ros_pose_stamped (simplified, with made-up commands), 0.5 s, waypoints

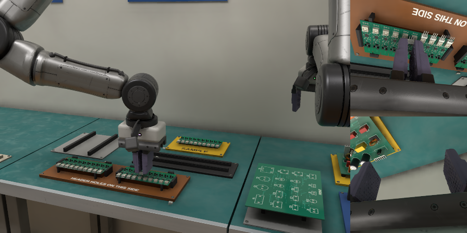R 215 -238 953, 13 -4 -99, 26 97 0, 94. L -47 133 850, 3 0 -100, -3 100 0, 8. Base. Camera -724 -172 1186, 91 31 -28, 32 -95 0
right_pose: {position: {x: 0.2150, y: -0.2382, z: 0.9527}, orientation: {x: 0.131, y: 0.989, z: -0.010, w: 0.065}}
right_gripper: {position: 0.0940}
left_pose: {position: {x: -0.0472, y: 0.1325, z: 0.8500}, orientation: {x: -0.015, y: 1.000, z: -0.001, w: 0.014}}
left_gripper: {position: 0.0076}
base: {forward: 0.0000, left: 0.0000, turn_left: 0.000}

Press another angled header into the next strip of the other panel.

right_pose: {position: {x: 0.2149, y: -0.2387, z: 0.9529}, orientation: {x: 0.129, y: 0.990, z: -0.012, w: 0.064}}
left_pose: {position: {x: -0.0493, y: 0.1379, z: 0.8389}, orientation: {x: 0.014, y: 1.000, z: 0.000, w: -0.001}}
left_gripper: {position: 0.0067}
